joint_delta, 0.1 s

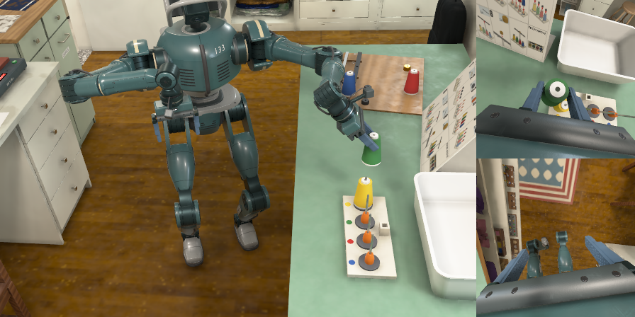R joints 111 41 -89 111 -70 98 -108, 392 -140 209, 0 0 -100, 0 -100 0, 110. L joints 97 33 -83 59 -132 104 86, 636 398 227, 22 61 -76, 94 -34 -1, 45. Torso joints 309. Base. Camera 1728 -196 1168, -76 14 -63, 23 97 -7

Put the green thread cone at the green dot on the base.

R499501500499500500498500 L500498500497500500499495 B501499500
